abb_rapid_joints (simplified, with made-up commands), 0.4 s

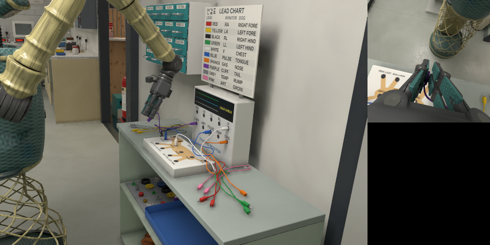R joints 152 9 7 109 -12 -73 18, 588 -233 955, -48 -4 -88, 9 99 -10, 11. Torso joints 494. Base. Camera 55 -1498 1328, 47 84 -29, 88 -48 4
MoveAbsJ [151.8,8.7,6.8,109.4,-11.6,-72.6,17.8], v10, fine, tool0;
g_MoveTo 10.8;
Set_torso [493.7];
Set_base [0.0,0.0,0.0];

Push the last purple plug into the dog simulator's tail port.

MoveAbsJ [160.2,13.6,-0.9,113.5,-20.3,-58.7,14.6], v300, fine, tool0;
g_MoveTo 0.2;
Set_base [0.1,0.0,0.0];
